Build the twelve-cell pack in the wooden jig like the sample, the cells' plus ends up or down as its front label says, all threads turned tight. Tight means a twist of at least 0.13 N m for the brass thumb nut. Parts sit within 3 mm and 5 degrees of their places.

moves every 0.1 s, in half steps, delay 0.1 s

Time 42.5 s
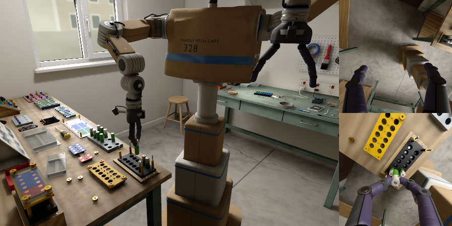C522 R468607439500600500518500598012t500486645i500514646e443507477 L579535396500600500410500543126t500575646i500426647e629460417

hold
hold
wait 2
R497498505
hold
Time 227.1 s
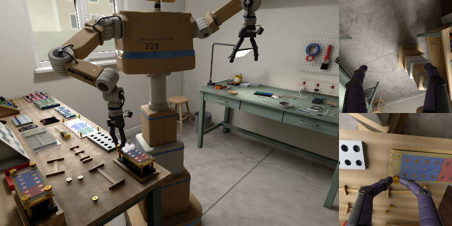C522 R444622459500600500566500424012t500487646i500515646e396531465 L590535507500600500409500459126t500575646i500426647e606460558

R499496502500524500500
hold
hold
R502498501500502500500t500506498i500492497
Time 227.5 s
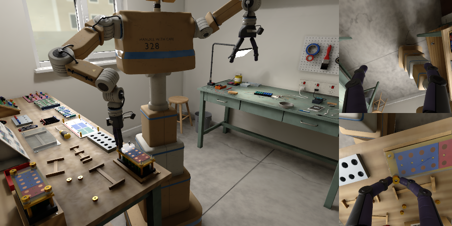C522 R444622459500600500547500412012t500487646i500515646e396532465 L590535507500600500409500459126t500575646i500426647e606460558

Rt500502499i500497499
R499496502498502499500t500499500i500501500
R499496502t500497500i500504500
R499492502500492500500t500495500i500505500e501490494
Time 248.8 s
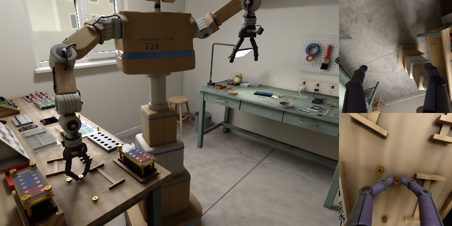C522 R410639428500600500563500578013t500487646i500516646e396528464 L590535507500600500409500459126t500575646i500426647e606460559

R503400502500498500500
R512398503500492500500
R523408505502480501500e486446496
R536440506502452501500e511464486
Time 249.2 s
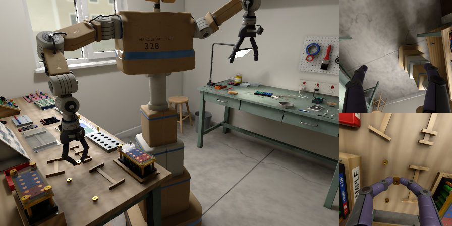C522 R411620428500600499560501580012t500487646i500516646e387516464 L590535507500600500409500459126t500575646i500426647e606460559

R549470509502426501500e528480482
R556490512502412501500
R561496512500410500500
R565496513500408500500
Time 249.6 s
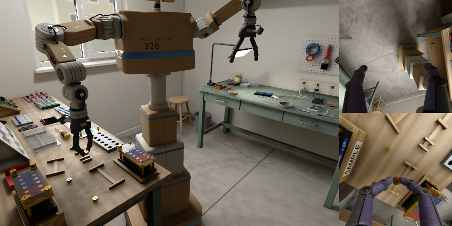C522 R421613429500600500517500599012t500487646i500516646e390510461 L590535507500600500409500459126t500575646i500426647e606460558

R565496513500408500500
R564498511500410500500
R563498513500412500500
R563496513500412500500
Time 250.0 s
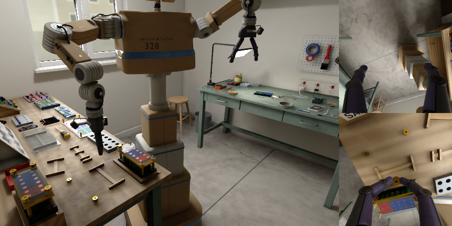C522 R435613431500600500450500587012t500487646i500516646e400510457 L590535507500600500409500459126t500575646i500426647e606460558

R564496511500410500500e562488484
R564496511500408500500e565486486
R563496513500410500500e566490489
R561496512500412500500
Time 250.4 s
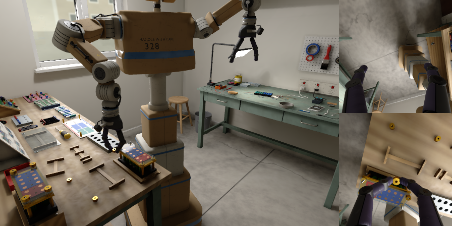C522 R449613434500600500407500536012t500487646i500516646e412507454 L590535507500600500409500459126t500575646i500426647e606460559

R562496510500412500500
R564498511501410498500e561502500
R561498512500410500500e559506504
R563498513498408499500e565498505
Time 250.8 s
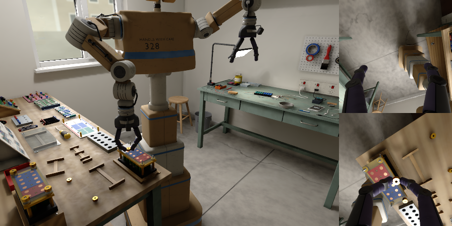C522 R462613436500600500404500471012t500487646i500516646e425506453 L591535507500600500409500459126t500575646i500426647e606460559

R561498512498412499500e566496508
R561496512500410500500e567494514
R557496510500412500500
R544502509500428500500
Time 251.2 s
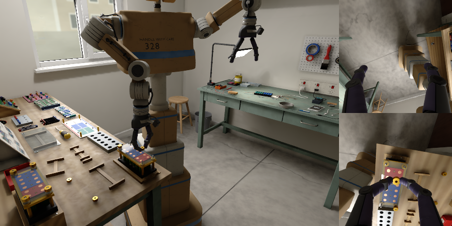C522 R476613438500600500444500417012t500487646i500516646e439505455 L591535507500600500409500459126t500575646i500426647e606460559

R529510506501450498500
R516522505499472497500
R507528504
R503518502
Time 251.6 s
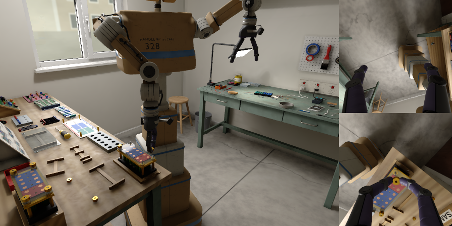C522 R484616439500600500481500402012t500487646i500516646e447507458 L591535508500600500409500459126t500575646i500426647e606460559

R499506502
hold
R496496502500500500500
R496496502
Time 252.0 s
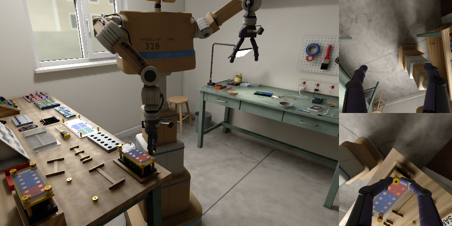C522 R485618439500600500481500402012t500487646i500516646e448509458 L591535508500600500409500459126t500575646i500426647e606460559

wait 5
R499500502
R501502503
R501506503
R498508503
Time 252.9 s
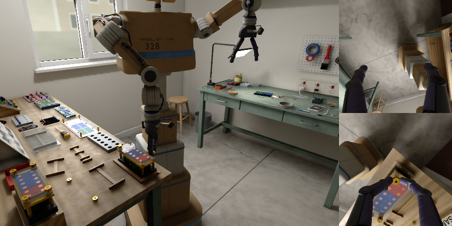C522 R485619439500600500482500402012t500487646i500516646e449509459 L591535507500600500409500459126t500575646i500426647e606460559

R496508502
R497508501
R499506502
R498500503
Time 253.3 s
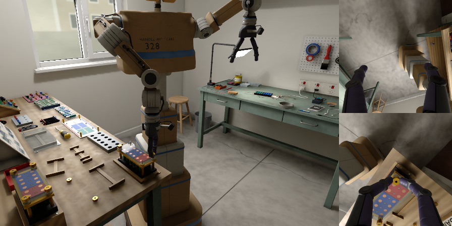C522 R485621439500600500481500402012t500487646i500516646e450511459 L591535507500600500409500459126t500575646i500426647e606460559

hold
Rt500507498i500489496
R499496502500508500500
R499496502500546500500
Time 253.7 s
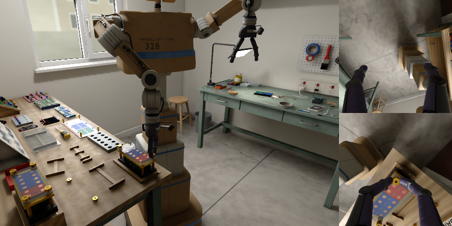C522 R485622439500600500481500402012t500487646i500516646e450512459 L591535507500600500409500459126t500575646i500426647e606460559

R497498501500586500500t500505498i500492497
R496498500500606500500t500502499i500495499
R496498500500608500500
R496498500500612500500
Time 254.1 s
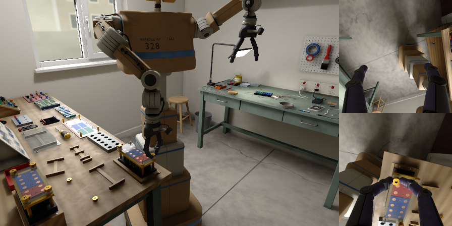C522 R485622439500600500434500424012t500487646i500516646e448515459 L591535507500600500409500459126t500575646i500426647e606460559

R494498501500612500500i500495498
R494498501500612500500t500502499i500496498
R494498501500612500500t500501500i500497499
R493498503500610500500t500502499
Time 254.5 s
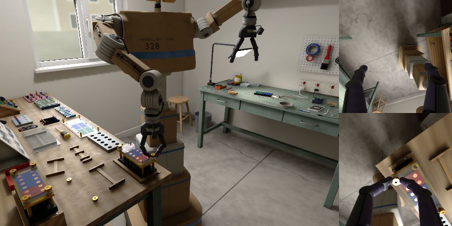C522 R485622438500600500400500497013t500487646i500516646e445520459 L591535507500600500409500459126t500575646i500426647e606460559

R495498504500610500500t500505498i500492497
R495496504500610500500t500506497i500490496
R493496503500612500500
R493498503500610500500t500508497i500488496
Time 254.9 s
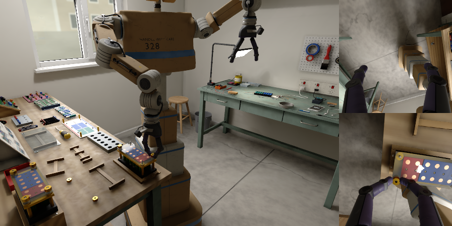C522 R484622438500600500430500572012t500487646i500516646e443524460 L591535508500600500409500459126t500575646i500426647e606460559

R495496504499608502500
R495496504499612502500
R497498505498612499500i500487495
R497498505498608499500i500488495
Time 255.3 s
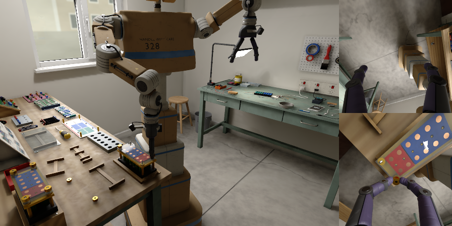C522 R483622439499600500506500600012t500487646i500516646e442528461 L591535508500600500409500459126t500575646i500426647e606460559

R496496507500608500500t500507498i500489496
R497496505500610500500t500506498i500490497
R499498506500610500500
R499498506500612500500t500505498i500492497
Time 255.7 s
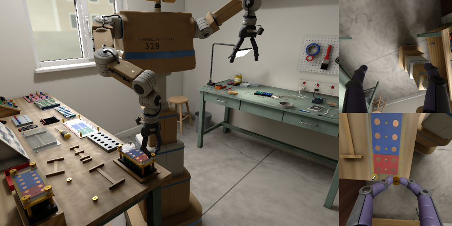C522 R483622439499600500576501564012t500487646i500516646e441532463 L591535507500600500409500459126t500575646i500426647e606460559

R499496506498610499500t500503499i500494498
R500498504498612499500t500502499i500495498
R500498504500612500500i500496499
R500498504501610498500t500501499i500497499
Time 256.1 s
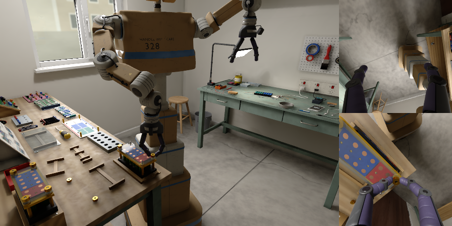C522 R484622440499600500599500487013t500487646i500516646e440536465 L591535507500600500409500459126t500575646i500426647e606460559

R501498503498606499500t500503499i500495499
R499496502498582499500t500504499i500493498
R497496501500550500500t500506498i500490497
R496498502500524500500t500504498i500492497
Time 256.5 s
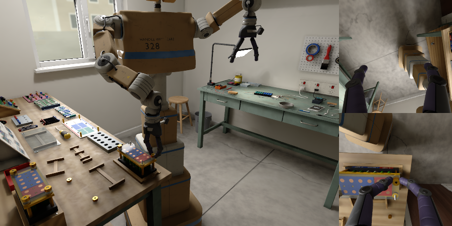C522 R485622440500600500565500424012t500487646i500516646e441538466 L591535508500600500409500459126t500575646i500426647e606460559

Rt500503499i500494498
Rt500501499i500496498
Rt500501500i500497499
Rt500501500i500498499
R496496502500502500500t500501500i500499500
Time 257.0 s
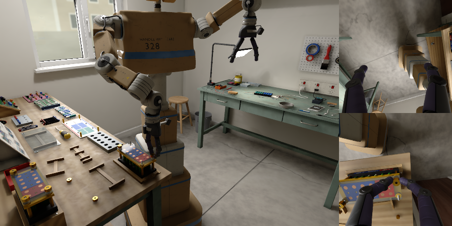C522 R485622440500600500556500417012t500487646i500516646e441539467 L591535508500600500409500459126t500575646i500426647e606460559

Rt500499500i500501500
R496496502500502500500t500497500i500502500
Rt500495500i500504500
R495494497500492500500t500490500i500508500
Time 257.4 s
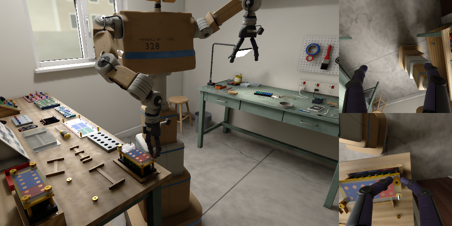C522 R484622440499600500555500417016t500486646i500518647e441539467 L591535508500600500409500459126t500575646i500426647e606460559

R494490494500476500500t500492500
R495492497500442500500i500503500
R497496501500410500500
R499496502501394498500
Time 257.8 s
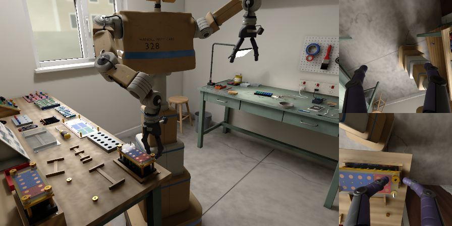C522 R484621439499600500578501437031t500477646i500524647e441537466 L591535507500600500409500459126t500575646i500426647e606460559

R498496503501390498500i500499500
R496496502500392500500
R496496502500392500500
R498496503500392500500
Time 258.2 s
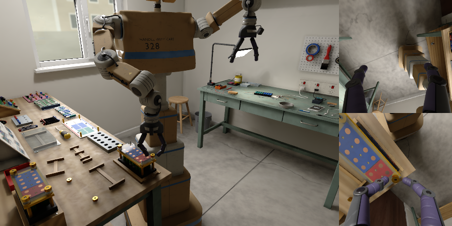C522 R484621439500600500599500513030t500477646i500524647e441534464 L591535507500600500409500459126t500575646i500426647e606460559

R498496503500394500500
R498498503500392500500e510478492
R496496502500390500500
R496496502500394500500
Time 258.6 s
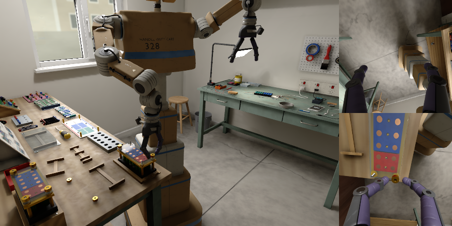C522 R484621439500600500559500581030t500477646i500523647e441531462 L591535507500600500409500459126t500575646i500426647e606460559

R498496503500392500500
R498496503500392500500
R498496503500392500500
R496498502500392500500
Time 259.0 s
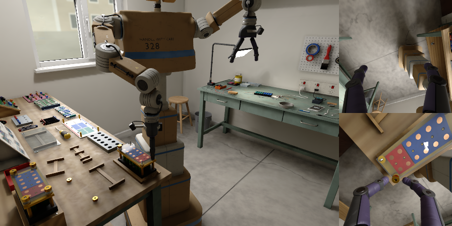C522 R484621439500600500482500598030t500477646i500523647e442527461 L591535507500600500409500459126t500575646i500426647e606460559

R499498502500390500500
R498498503500390500500
R496496502500394500500
R496496502500392500500
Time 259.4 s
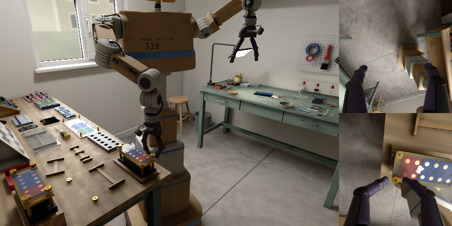C522 R484621439500600500416500554030t500477646i500523647e443524460 L591535507500600500409500459126t500575646i500426647e606460559

R497496501500394500500
R499496502500394500500
R498498503500394500500
R496498502500392500500
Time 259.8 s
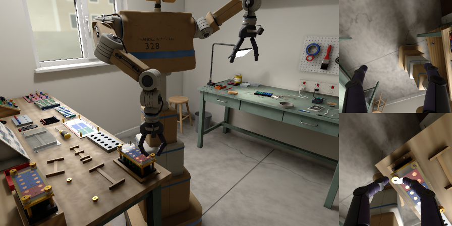C522 R484621439500600499402500478030t500477646i500523647e444519459 L591535507500600500409500459126t500575646i500426647e606460559

R497498501500390500500
R497498501500392500500
R498498503500396500500
R496500502500422500500
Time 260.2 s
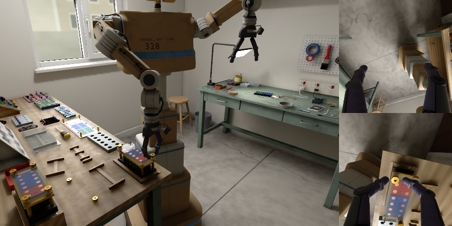C522 R484621439500600499449499414030t500477646i500523647e447515459 L591535507500600500409500459126t500575646i500426647e606460559

R498500503500450500500
R497498501500476500500
hold
hold
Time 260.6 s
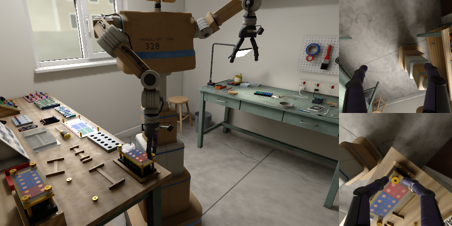C522 R484622439499600500479499402030t500477646i500523647e449513459 L591535507500600500409500459126t500575646i500426647e606460559

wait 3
R496498502
hold
hold
R496500502501498498500t500505500i500495500
hold
R496500502500496500500t500505500i500495500
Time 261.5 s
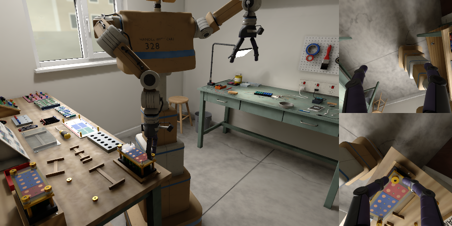C522 R484622439500600500479500402030t500477646i500523647e448513459 L591535507500600500409500459126t500575646i500426647e606460559

Rt500505500i500495500
R498498503500498500500t500501499i500498499
R499496502500498500500t500505499i500493498
Rt500507497i500489496
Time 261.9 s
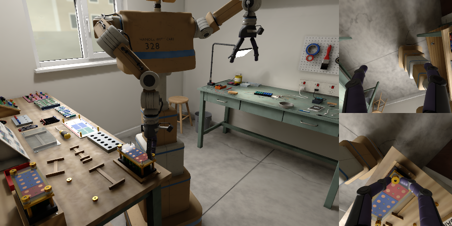C522 R484622439500600500482500402017t500483646i500517647e449513459 L591535507500600500409500459126t500575646i500426647e606460559

R497496501498508499500t500509497i500487496
R496496502498548499500t500507498i500491497
R499496502500588500500i500491497
R499498502500606500500t500508498
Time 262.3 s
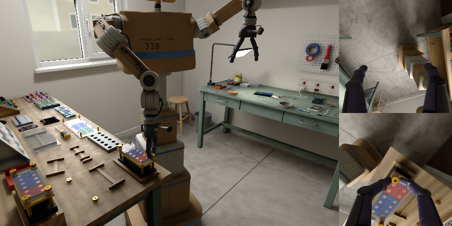C522 R483622439500600500468500405012t500485646i500514646e448514459 L591535507500600500409500459126t500575646i500426647e606460559

R496498502500610500500t500508497i500490496
R496498502500612500500
R496498502500610500500
R496498502498612499500
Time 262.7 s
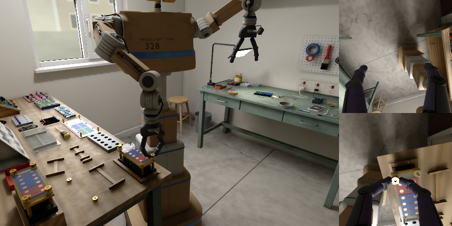C522 R484622439500600500409500458012t500485646i500514646e445518459 L591535508500600500409500459126t500575646i500426647e606460559

R496498502498610499500
R496498502500612500500
R496498502500612500500
R494498501500612500500
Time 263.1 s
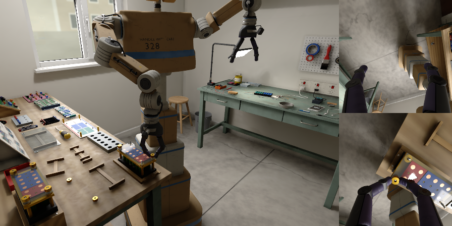C522 R484622439500600500408500539012t500485646i500514646e443523460 L591535508500600500409500459126t500575646i500426647e606460559

R494498501500610500500
R496498502500610500500
R498498503500612500500
R496498502500612500500
